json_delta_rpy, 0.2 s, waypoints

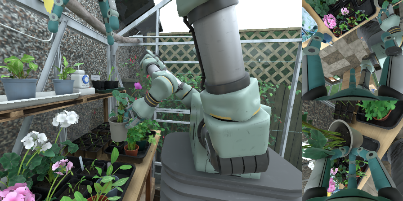R 367 -7 1116, 65 -17 -74, -71 19 -68, 3, tips 0 -17 146, 5 2 145, -5 2 146. L 366 222 1423, 0 -1 -100, 0 -100 1, 142, tips 0 82 147, 71 -41 147, -71 -41 147. Camera 164 538 1315, 19 -97 -16, -98 -19 2

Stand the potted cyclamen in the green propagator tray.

{"right": {"position": {"x": 34.4, "y": -42.5, "z": 35.6}, "rotation": {"roll": -0.5, "pitch": -0.8, "yaw": -2.2}, "grip": 0.05, "thumb": {"thumb_x": 0.0, "thumb_y": 13.5, "thumb_z": -6.6}, "index": {"index_x": -17.4, "index_y": -9.4, "index_z": -12.3}, "middle": {"middle_x": 19.2, "middle_y": -9.9, "middle_z": -13.4}}, "left": {"position": {"x": 0.3, "y": -0.5, "z": 0.0}, "rotation": {"roll": 0.1, "pitch": -0.1, "yaw": 0.0}}}
